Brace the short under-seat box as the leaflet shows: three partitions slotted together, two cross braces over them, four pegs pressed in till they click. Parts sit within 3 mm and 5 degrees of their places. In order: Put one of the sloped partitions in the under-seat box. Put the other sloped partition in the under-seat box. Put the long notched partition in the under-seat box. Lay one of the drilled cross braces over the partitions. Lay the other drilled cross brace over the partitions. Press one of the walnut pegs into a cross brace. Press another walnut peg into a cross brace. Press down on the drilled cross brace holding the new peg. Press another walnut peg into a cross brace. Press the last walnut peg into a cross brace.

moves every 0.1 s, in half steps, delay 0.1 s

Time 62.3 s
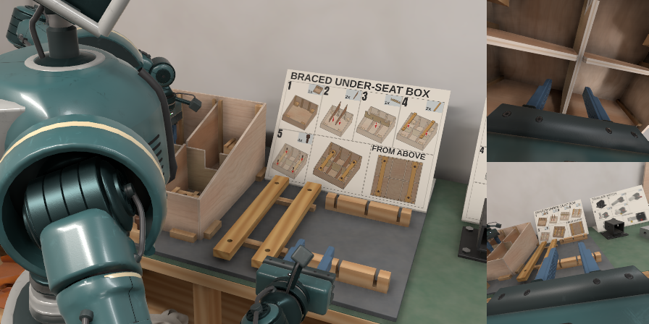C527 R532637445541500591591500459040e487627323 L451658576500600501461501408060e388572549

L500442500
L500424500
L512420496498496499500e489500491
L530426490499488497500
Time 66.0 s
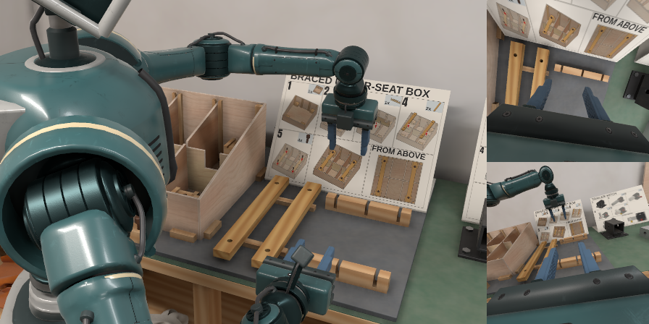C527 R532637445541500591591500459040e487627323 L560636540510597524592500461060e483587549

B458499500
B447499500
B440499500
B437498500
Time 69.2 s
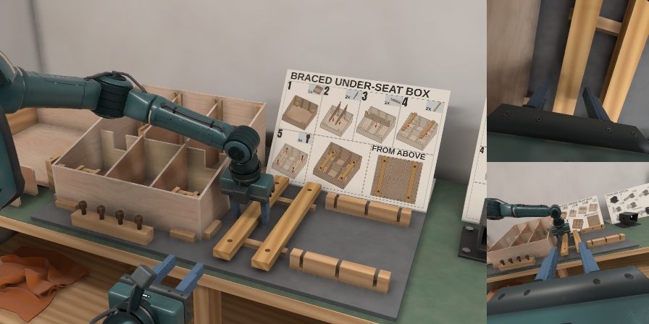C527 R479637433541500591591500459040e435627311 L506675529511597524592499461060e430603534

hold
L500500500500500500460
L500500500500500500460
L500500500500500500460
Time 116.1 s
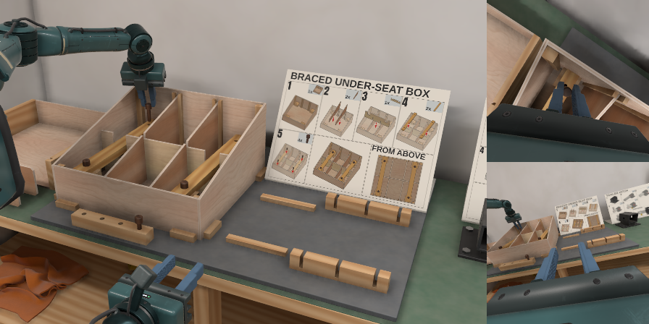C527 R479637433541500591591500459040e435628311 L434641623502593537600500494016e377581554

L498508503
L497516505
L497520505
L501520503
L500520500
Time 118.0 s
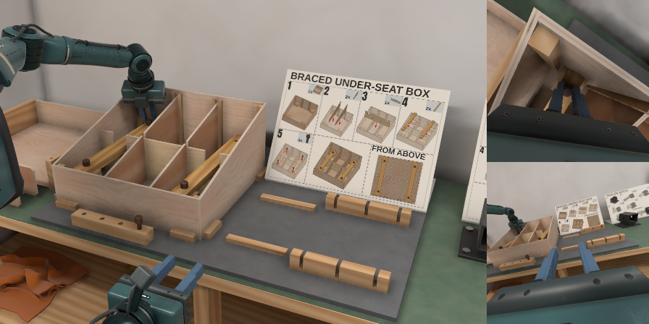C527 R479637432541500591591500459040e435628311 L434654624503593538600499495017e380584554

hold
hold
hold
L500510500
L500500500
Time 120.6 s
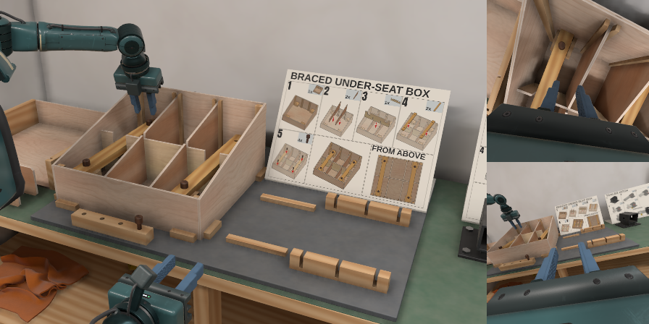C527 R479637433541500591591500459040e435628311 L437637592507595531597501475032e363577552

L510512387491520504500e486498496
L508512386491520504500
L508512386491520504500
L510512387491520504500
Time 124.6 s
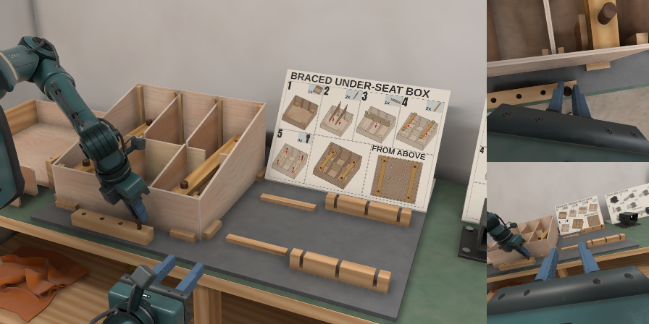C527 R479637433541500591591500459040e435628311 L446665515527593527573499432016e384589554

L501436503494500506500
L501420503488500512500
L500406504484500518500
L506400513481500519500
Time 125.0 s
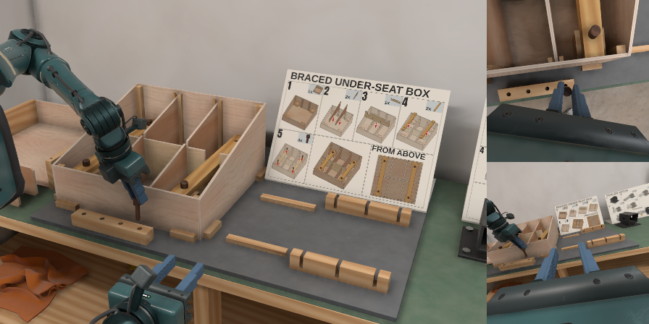C527 R479637433541500591591500459040e435628311 L446650515521595521573499432016e380583554

L519406526482502517500
L537426546
L557458568500500500500
L571482583509500494500
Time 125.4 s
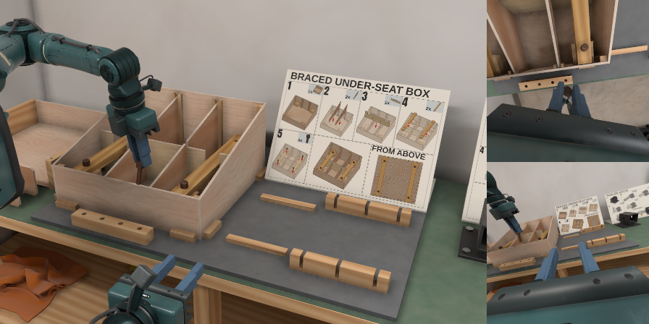C527 R479637433541500591591500459040e435628311 L449634521512599511572499431016e380581554

L575494588512500488500
L577496589514500488500e527498502
L576496591514500488500
L573496591512500488500
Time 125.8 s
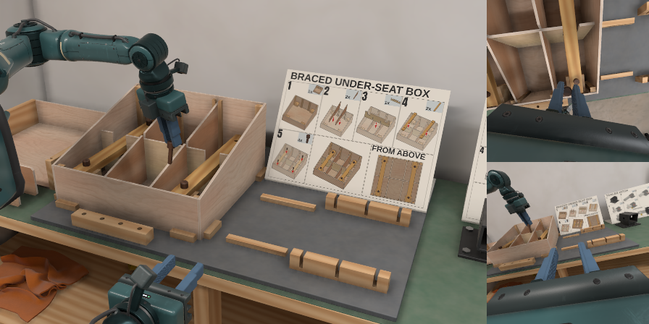C527 R479637433541500591591500459040e434628311 L466631540518596519572500431016e386581554

L569498594511500490500
L566498596510500492500
L562498598509500494500
L555500601506500494500
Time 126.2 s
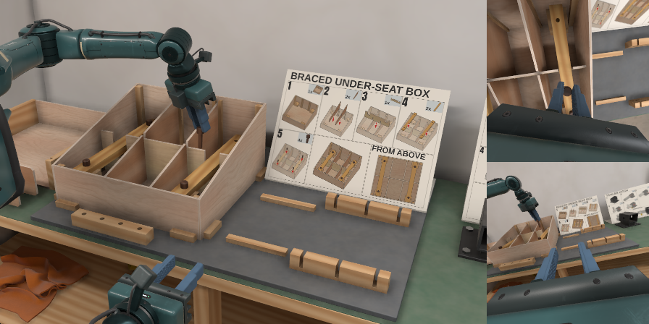C527 R479637433541500591591500459040e434628311 L479630557523594524572500431016e392582554

L552500604
L547500603504498498500
L547500603
L542512596e569500479
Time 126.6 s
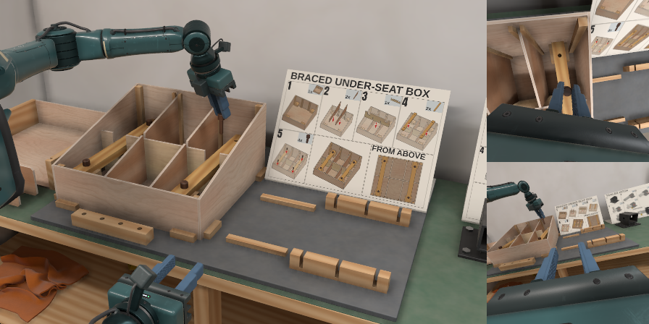C527 R479637433541500591591500459040e434628311 L489629578525593526573499431016e402583552

L537532581e568504473
L524546557
L511550528
L502540508
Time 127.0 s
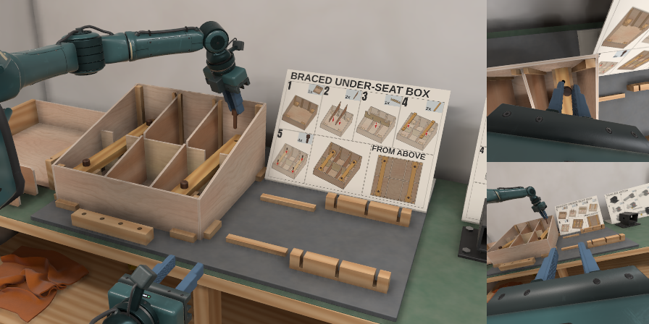C527 R479637433541500591591500459040e434628311 L497635595526593526573499431016e415585547

L499524502
L500510500
L500504500
hold
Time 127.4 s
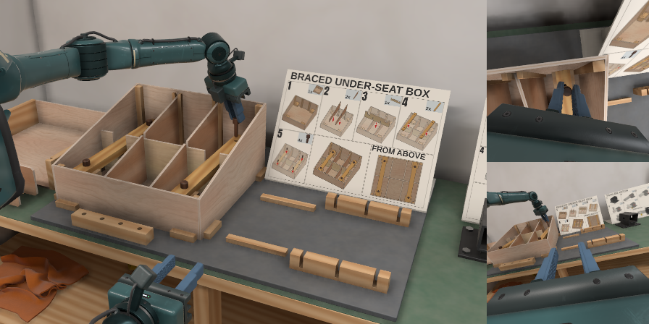C527 R479637433541500591591500459040e434628311 L497640596526593527573500431016e416587546

hold
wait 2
L500508504
L499518506501500498500
L500522504
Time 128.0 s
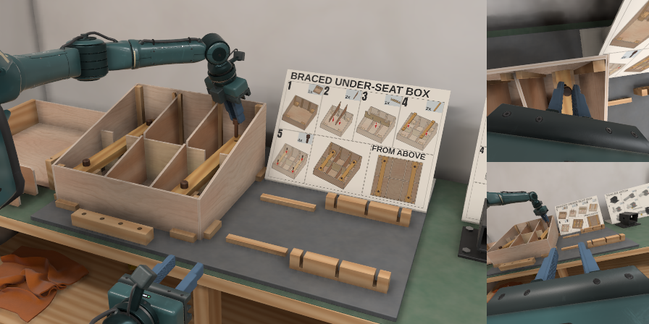C527 R479637433541500591591500459040e434628311 L497641596526593527573500432016e417587546

L499520502
L501518498
L501518498
L500512500
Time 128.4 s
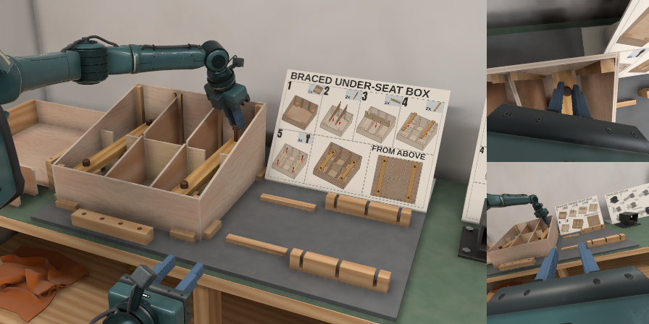C527 R479637433541500591591500459040e434628311 L497645597526592528573500431016e417589546

hold
hold
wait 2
L500512500
L500526500
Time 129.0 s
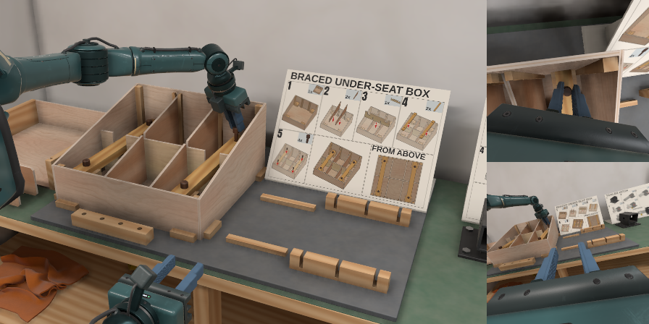C527 R479637433541500591591500459040e434628311 L497647597527592527573499431016e417590546

L500534500
L500538500
L500544500
L500548500
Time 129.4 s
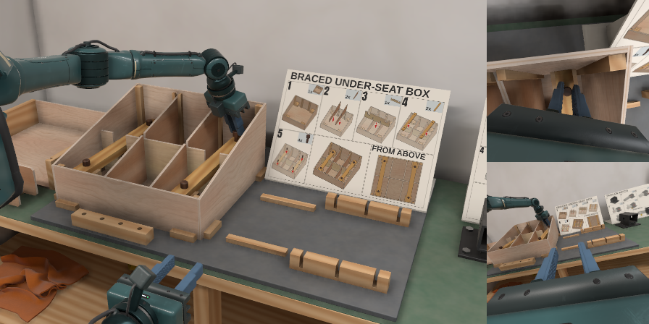C527 R479637432541500591591500459040e434628311 L497651597527592528573499432016e417592545

L500536500
hold
hold
hold
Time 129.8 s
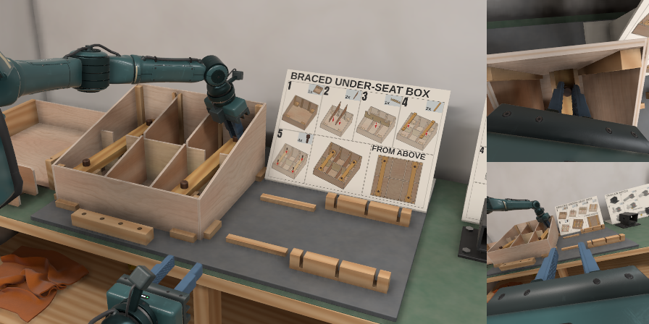C527 R479637432541500591591500459040e434628311 L497654597528592528573499432016e418593544

hold
L500512500
L500500500
L500498500
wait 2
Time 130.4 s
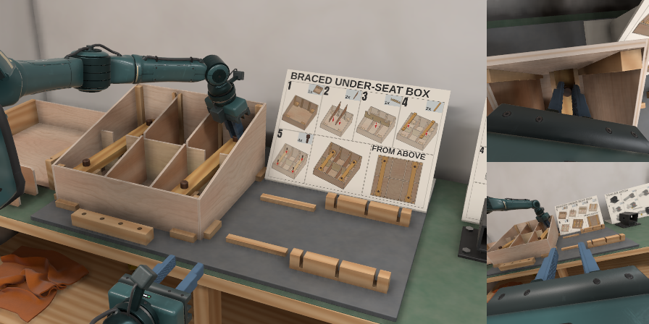C527 R479637433541500591591500459040e435628311 L497654597526592528573500431016e418593545

L500496500500500500520
hold
hold
hold
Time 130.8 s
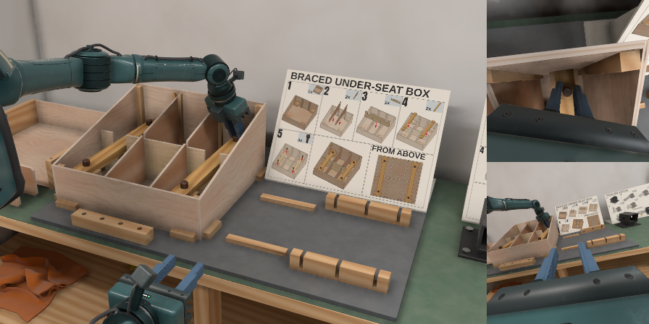C527 R479637433541500591591500459040e435628311 L497653597527592528573499431026e418593545

hold
hold
L500490500
L500470500
L499448497
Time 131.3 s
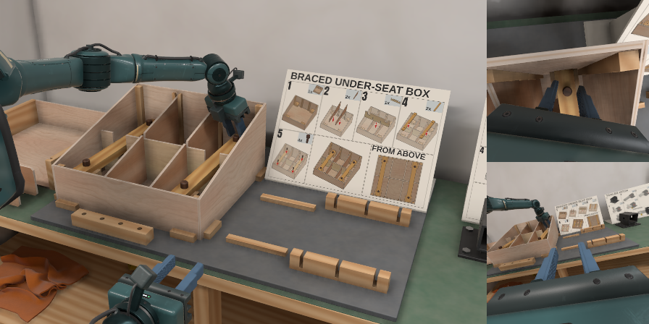C527 R479637433541500591591500459040e434628311 L497652597526592528573500431036e417591545

L497428493e483466513
L493418484e472462516
L489418472
L483422462
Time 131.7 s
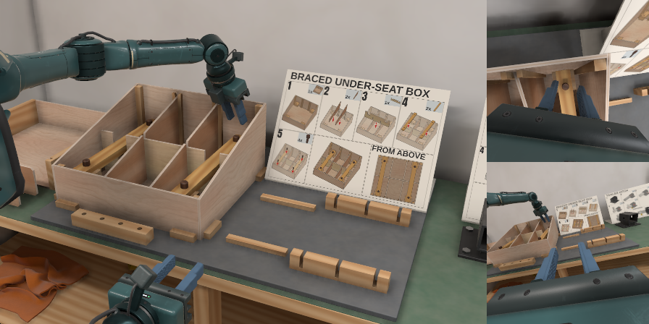C527 R479637433541500591591500459040e434628311 L496639595527592528573499431036e414586547

L480424453
L476426448
L477428446
L477428446
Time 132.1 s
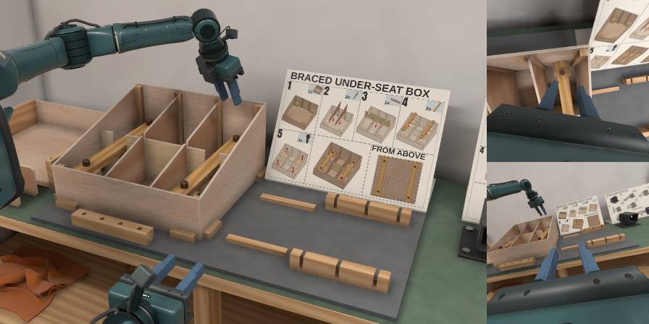C527 R479637433541500591591500459040e435628311 L492621584527592528573500432036e404580551

L478428447
L480438453
L483448462
L491466473
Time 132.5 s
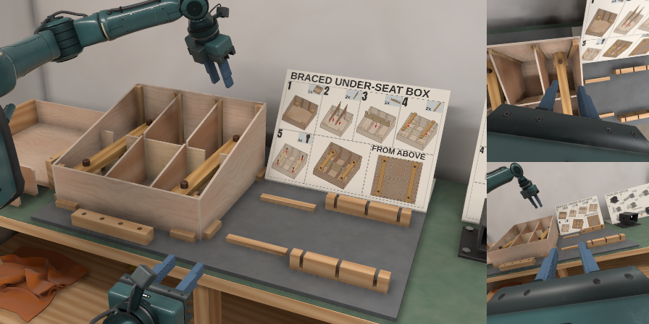C527 R479637433541500591591500459040e435628311 L487607574527592528573499432036e401577552

L497484486
hold
hold
hold
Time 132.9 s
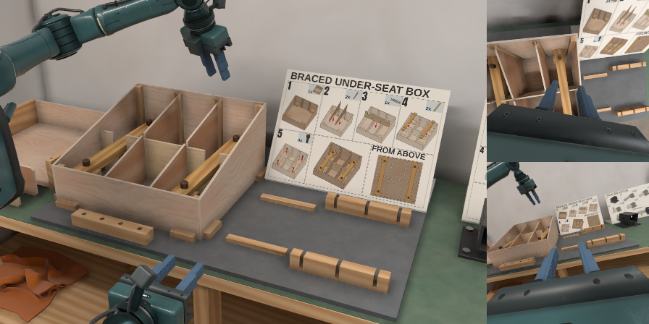C527 R479637433541500591591500459040e435628311 L486603571527592528573499432036e401577552

hold
hold
hold
hold
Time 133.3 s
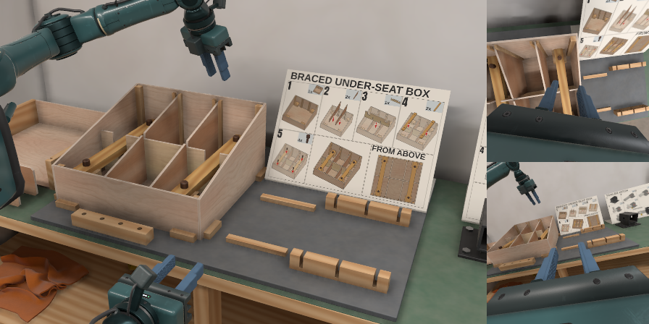C527 R479637433541500591591500459040e435628311 L486603571527592527573499432036e401577552

hold
hold
hold
hold
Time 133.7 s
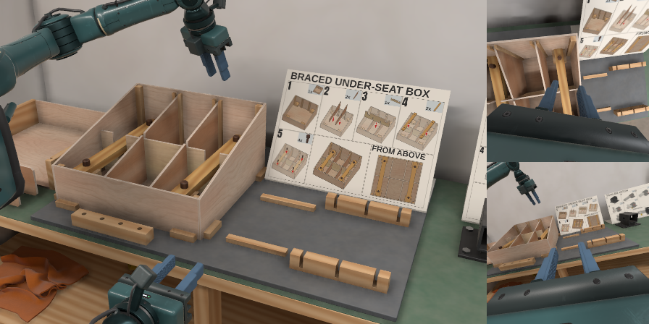C527 R479637433541500591591500459040e435628311 L486603571527592527573499432036e401577552

done
